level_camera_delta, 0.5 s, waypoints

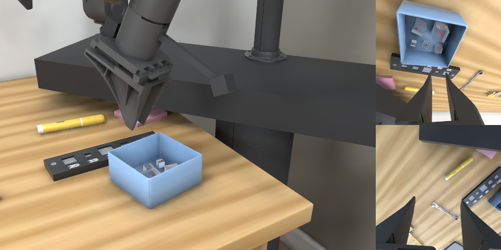R -296 120 717, 2 100 2, 93 -1 -36, 75. L -69 250 534, -40 90 16, -49 -5 -87, 23. Camera 353, 0 44 90, 100 -1 0

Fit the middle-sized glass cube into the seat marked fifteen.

R500500500 L490557496500519506500
